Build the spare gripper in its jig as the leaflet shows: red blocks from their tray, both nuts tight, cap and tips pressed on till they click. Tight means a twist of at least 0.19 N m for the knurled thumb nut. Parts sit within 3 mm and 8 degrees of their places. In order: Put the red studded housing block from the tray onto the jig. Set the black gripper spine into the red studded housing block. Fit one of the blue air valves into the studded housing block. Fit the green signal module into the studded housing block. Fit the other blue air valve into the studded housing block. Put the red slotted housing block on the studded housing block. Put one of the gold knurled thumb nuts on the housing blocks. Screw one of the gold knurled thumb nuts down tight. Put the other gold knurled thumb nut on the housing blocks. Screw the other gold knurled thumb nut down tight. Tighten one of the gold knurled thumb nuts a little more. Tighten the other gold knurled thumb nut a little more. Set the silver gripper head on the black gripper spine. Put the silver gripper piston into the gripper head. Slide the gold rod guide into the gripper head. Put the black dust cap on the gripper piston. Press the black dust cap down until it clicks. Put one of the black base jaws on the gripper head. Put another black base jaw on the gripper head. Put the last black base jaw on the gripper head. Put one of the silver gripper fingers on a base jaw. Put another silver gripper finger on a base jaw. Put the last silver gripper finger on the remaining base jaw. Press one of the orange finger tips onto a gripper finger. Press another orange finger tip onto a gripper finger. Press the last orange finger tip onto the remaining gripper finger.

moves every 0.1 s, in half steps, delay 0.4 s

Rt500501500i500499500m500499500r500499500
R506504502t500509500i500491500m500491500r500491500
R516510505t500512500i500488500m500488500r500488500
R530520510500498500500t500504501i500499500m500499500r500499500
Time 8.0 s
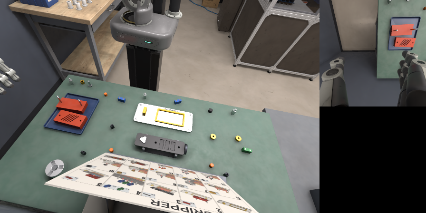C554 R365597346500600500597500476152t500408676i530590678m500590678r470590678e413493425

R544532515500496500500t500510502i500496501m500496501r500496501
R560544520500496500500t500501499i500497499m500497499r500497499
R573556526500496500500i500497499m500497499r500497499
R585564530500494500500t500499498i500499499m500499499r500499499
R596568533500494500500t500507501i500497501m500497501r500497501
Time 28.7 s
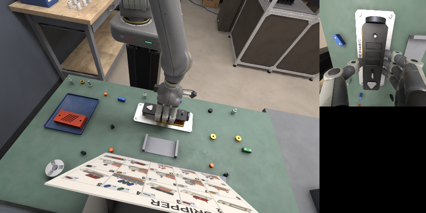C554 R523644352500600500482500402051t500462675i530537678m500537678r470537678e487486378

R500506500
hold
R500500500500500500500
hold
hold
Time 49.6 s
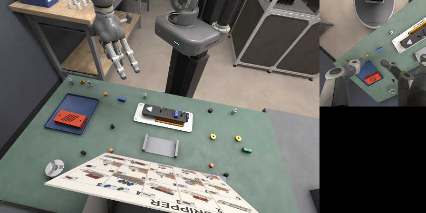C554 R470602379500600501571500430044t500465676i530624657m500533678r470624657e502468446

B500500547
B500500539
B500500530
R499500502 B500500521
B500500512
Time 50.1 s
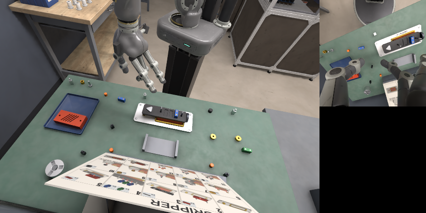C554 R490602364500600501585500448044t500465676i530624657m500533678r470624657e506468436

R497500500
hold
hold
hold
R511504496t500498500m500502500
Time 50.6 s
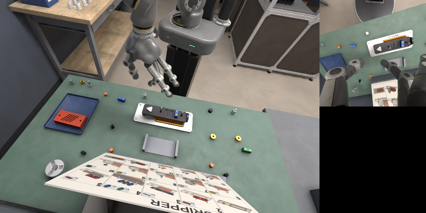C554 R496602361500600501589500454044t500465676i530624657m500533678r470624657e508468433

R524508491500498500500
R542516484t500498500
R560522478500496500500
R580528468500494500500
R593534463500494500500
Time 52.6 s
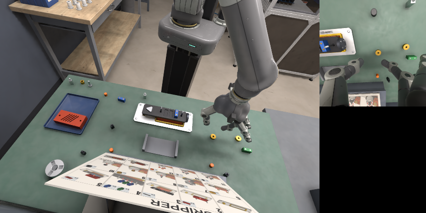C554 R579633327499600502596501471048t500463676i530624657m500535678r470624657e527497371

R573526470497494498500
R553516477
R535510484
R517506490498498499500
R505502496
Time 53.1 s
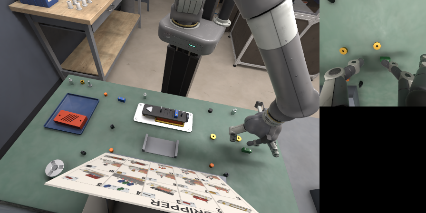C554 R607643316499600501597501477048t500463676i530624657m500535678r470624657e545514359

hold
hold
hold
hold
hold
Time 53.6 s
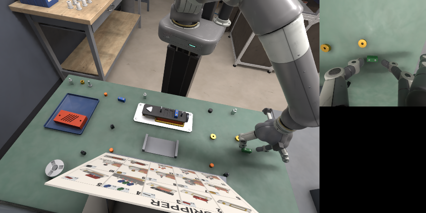C554 R614646313500600500598500479048t500463676i530624657m500535678r470624657e549517358

R498504499
R498512496
R498520496
R500524497
R498520499
R500514500
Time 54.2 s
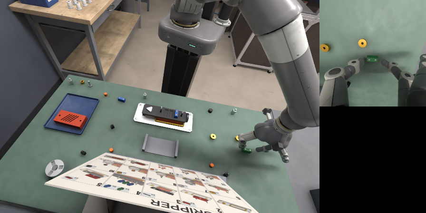C554 R614647313500600500598500479048t500463676i530624657m500535678r470624657e549518357

R500508500
hold
hold
hold
Rt500508500m500492500
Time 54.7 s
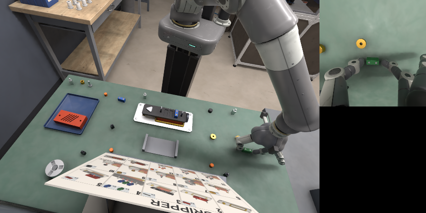C554 R614652313500600500598500479048t500463676i530624657m500535678r470624657e550521356

Rt500501500m500497500
Rt500506499i500496503m500490498r500496503
Rt500504500i500501500m500495500r500501500
hold
Rt500504501m500497501
Rt500503499i500499501m500493498r500499501
Rt500509497i500493506m500484494r500494505
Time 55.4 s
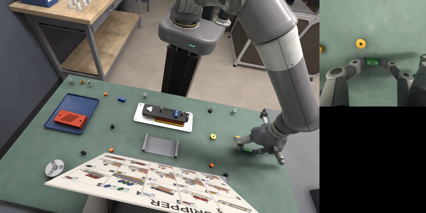C554 R614652313500600500598500479035t500468675i530622659m500527677r470622659e550521356

Rt500513495m500478491r500493506
Ri500492506r500492506
R499496502t500515495i500492506m500478492r500492506
R496488502500502500500t500514496i500492506r500492506
R488480506500508500500i500492505r500492505
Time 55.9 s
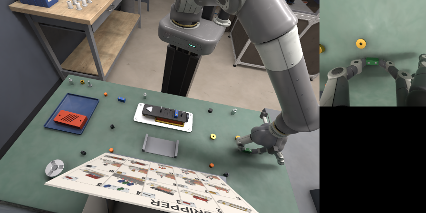C554 R614652313500600500598500479031t500471675i530620661m500524677r470620661e550521356

R474476511500514500500i500492505r500492505
R457472517501520498500i500492505r500492505
R441466525501528498500i500492505r500492505
R425464533500538500500i500492505r500492505e446442532
R410464542500548500500i500493503r500492504
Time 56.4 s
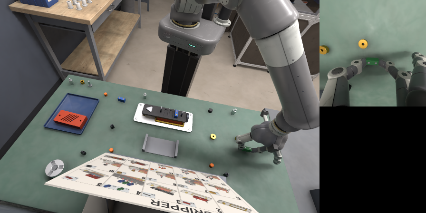C554 R611648314500600500596500473030t500471675i530608669m500524677r470608669e548517358

R397466547502552501500
R391468548502554501500
R391470548503556500500i500498501r500498501
R390472549503556500500
R388472548502556501500e453448565
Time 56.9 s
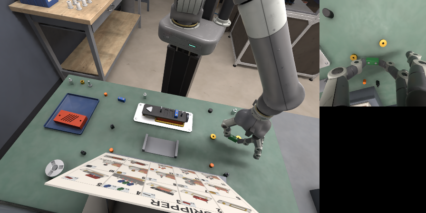C554 R589638324500600499579499439030t500471675i530597675m500524677r470597676e534500368

R390470549502556501500
R393472549503556500500
R394474547503554500500
R402482543502550501500
R414494538502544501500
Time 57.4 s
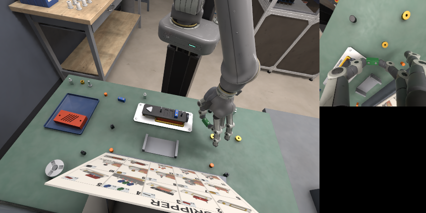C554 R559630338500600499536499407030t500471675i530595676m500524677r470595676e521484386

R431508531502534501500
R447518523502526501500
R465524513502518501500
R481528508502510501500
R492528504
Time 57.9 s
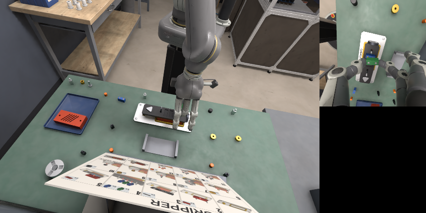C554 R534627349501600499492500400030t500471675i530595676m500524677r470595676e515476401

R498522503
R500512500500500500500
hold
R500500500
hold
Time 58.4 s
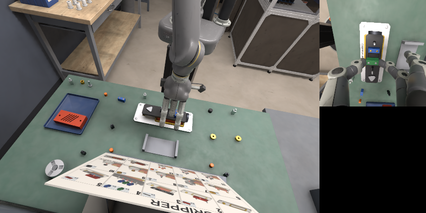C554 R529634351500600500483500401030t500471675i530595676m500524677r470595676e513479397

hold
R500500500
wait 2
R500502500
R501506498
R502508497499500502500
R501508496
R501510498
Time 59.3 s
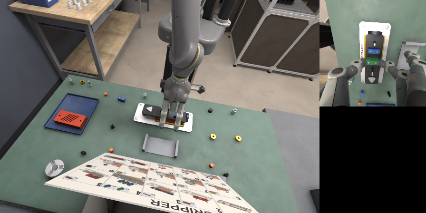C554 R529635351500600500483500401030t500471675i530595676m500524677r470595676e513479396

R501510498
R501510498
R500508500
R498508499
R498510499
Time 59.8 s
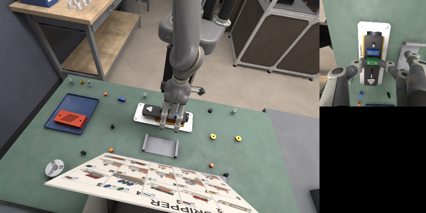C554 R529638351500600500483500401030t500471675i530595676m500524677r470595676e514481393

R500510500
R500510500
hold
R500504500
R500500500
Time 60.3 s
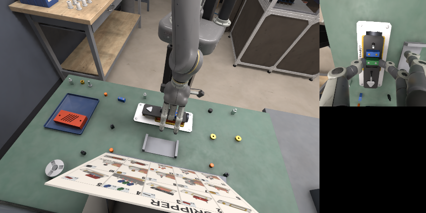C554 R529640350500600500483500401030t500471675i530595676m500524677r470595676e514482391

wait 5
Rt500508498m500488496
R500498500t500501500m500499500
Rt500499500m500501500
R500498500t500497500m500502500
R500492500t500496500m500503500
R499484502500502500500t500494500i500507497m500507500r500507497
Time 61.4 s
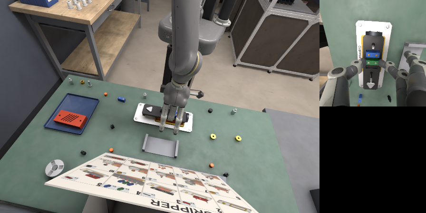C554 R529641350500600500483500401031t500471675i530595676m500525677r470595676e514482391

R490480507500510500500t500494500i500517491m500507500r500517491
R477478510500518500500t500497500i500519489r500517490
R461482515500528497500i500516489r500515490
R446488522498542496500i500513490r500512491
R430496530496556495500i500511491r500512491
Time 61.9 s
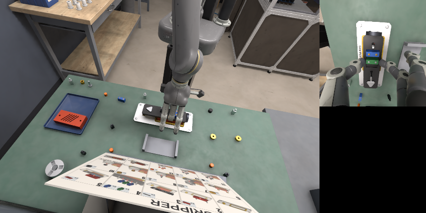C554 R529638351499600500481500402042t500465676i530598675m500530677r470598675e514480394

R416502534496566495500t500499500r500509493
R401512541496576495500m500501500
R393522545494584495500r500502498
R391526545492586497500i500501499
R393526545492584497500
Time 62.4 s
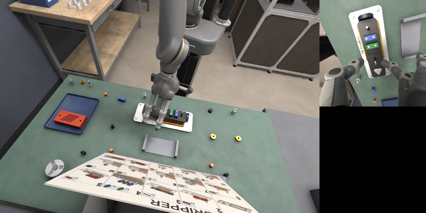C554 R514635356502600497445499417047t500463676i530622659m500534677r470621660e508477403

R400524542493578500500r500503497
R410520539493572500500
R427516530494558501500
R442514524496546502500
R460510517498532503500
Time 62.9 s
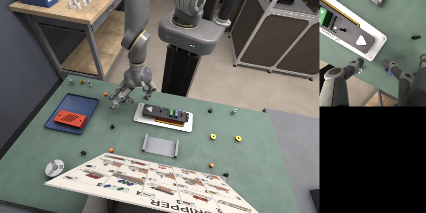C554 R483642370501599489401500488049t500463676i530624657m500535677r470622660e495480409

R474506511499520502500
R488502506499510502500
hold
hold
hold
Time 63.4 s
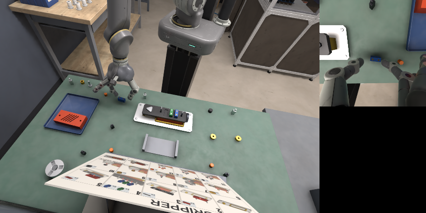C554 R468645376496599486404500529049t500463676i530624657m500535677r470622659e489483412

hold
hold
R500500500
hold
hold
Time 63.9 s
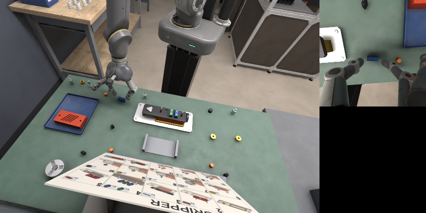C554 R468645376495599486405499530049t500463676i530624657m500535677r470622659e489483411

R498502499505502496500
R498504496512502494500
R498508493516502495500
R500514493518502496500
R501520496514502495500e498522466
R498524499507502498500e489522479
R497520500503500500500e491516486
R500512500e494508491
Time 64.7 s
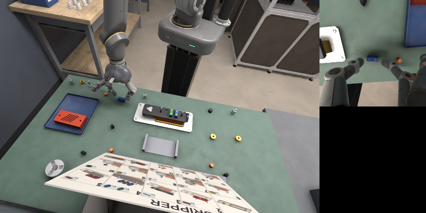C554 R468647375499600495405500531049t500463676i530624657m500535677r470622659e491486404

hold
hold
R500500500
hold
Rt500504500m500497500r500503497
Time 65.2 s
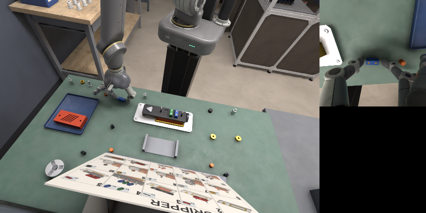C554 R467651375500600500405500532049t500463676i530624657m500535677r470622659e489489401

Rt500511500m500489500
Rt500501500m500500501
Rt500504499i500498502m500494499r500502499
Rt500503500i500501500m500498500r500503497
Rm500495500
Rt500504501
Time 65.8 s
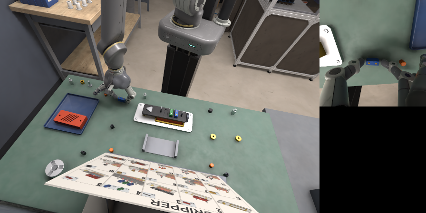C554 R467652375500600500405500532038t500468676i530624657m500530678r470622660e489489401

Rt500501500m500499500
Rt500506498i500498501m500490497r500496503
Rt500512496i500495504m500481493r500493506
R500500500t500514495i500492506m500477492r500492506
R500492500i500493505m500479492r500492506
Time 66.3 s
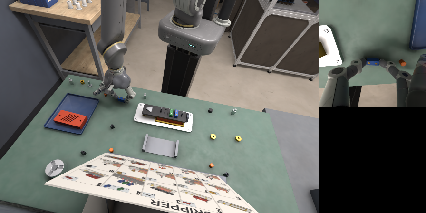C554 R467651375500600500405500532034t500470676i530623658m500527678r470624657e489489401

R503482500500498500500t500515495i500495503m500478492r500492506
R510472497500492500500i500498501r500492505
R520464493500484500500r500492505
R535458487500472500500i500503498r500492505
R545456481500460500500r500492505
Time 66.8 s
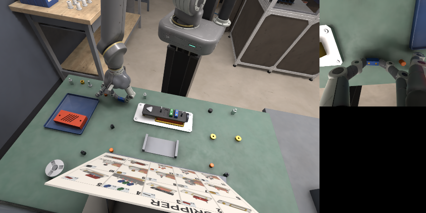C554 R468650375500600500405500531030t500472675i530607671m500525677r470614665e490488402

R559458475501448498500r500492504
R570462470501438498500r500491504
R580466468500430500500r500493504
R584470466500426500500
R585472467501426498500
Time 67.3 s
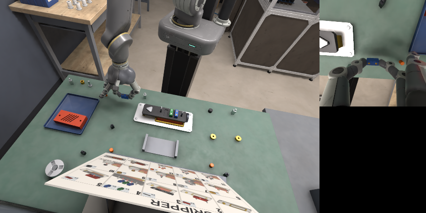C554 R478639371500600500400500500030t500472675i530604673m500525677r470602673e499480406

R585472464501426498500
R585470464500426500500
R583474467501428498500e515492504
R575484471501436498500e504500495
R562498472500444497500e504506485
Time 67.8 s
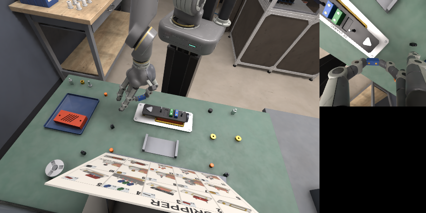C554 R499631362500600500419500441030t500472675i530604673m500525677r470595676e510474408

R551510476500456497500e501512476
R540520483500466500500e496516469
R524528491500480500500e494518468
R511532496498490499500
R503526500
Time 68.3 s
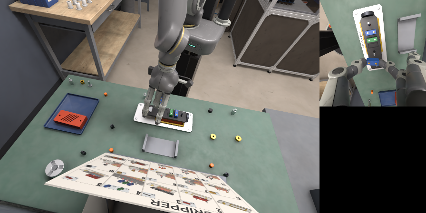C554 R520627353500600500472500404030t500472675i530604673m500525677r470595676e513474405

R502518501
R499510502
R500502500500500500500
hold
hold
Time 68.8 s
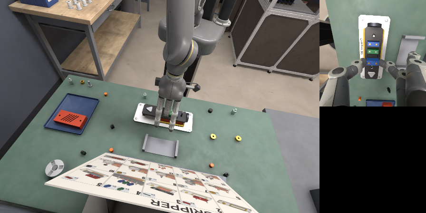C554 R524634351500600500482500402030t500472675i530604673m500525677r470595676e512478398

R500500500
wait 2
R500502500
R500506500
R500510500
R500510500499500502500
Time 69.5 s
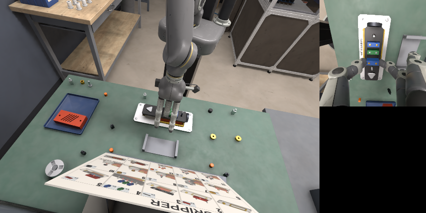C554 R523635352500600500482500402030t500472675i530605672m500525677r470595676e512479397

R499508502
R500508503
R500510500
R500510500
R500510500
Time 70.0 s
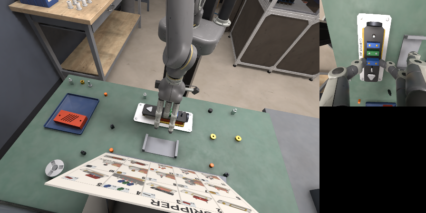C554 R523637352499600500482500402030t500472675i530605672m500525677r470595676e513480395

R500510500
R500510500
R500508500499500502500
R500506500
hold
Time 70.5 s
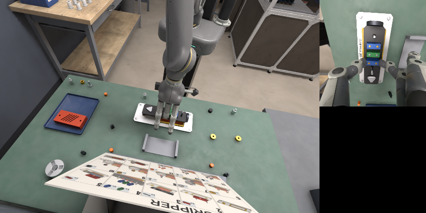C554 R524640352499600500482500402030t500472675i530605672m500525677r470595676e513481393

hold
Rt500507498i500502499m500489497
R500502500t500501500i500501500m500499500
Rt500498500m500501500
R500500500t500497500m500503500
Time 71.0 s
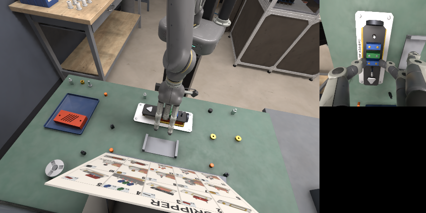C554 R523641352499600499482499402030t500472675i530605672m500525677r470595676e514482392

R500490500t500496500m500504500
R499478502i500502499m500504500r500502499
R499472502i500503498r500504498
R502474501t500498500i500509494m500502500r500516491
R500484500i500509494m500502500r500521487
Ri500509494m500502501r500521486
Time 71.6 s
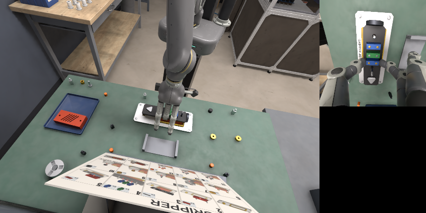C554 R523638352498600499482499402039t500468675i530605673m500530677r470595676e514480394

R500500500i500506495r500515489
Rt500499500i500506495r500509493
Ri500509492
Rt500491503i500503497m500508502r500497502
Rt500474507i500490507m500527505r500486511
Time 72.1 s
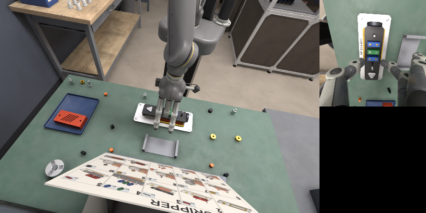C554 R523635352498600499482499402043t500466675i530614666m500532678r470617663e514478397

Rt500454504i500476515m500540503r500478515
Rt500450498i500473516m500548497r500474515
Rt500466495i500480510r500480510
Rt500482495i500489505r500488506
Rt500490496i500496502m500507498
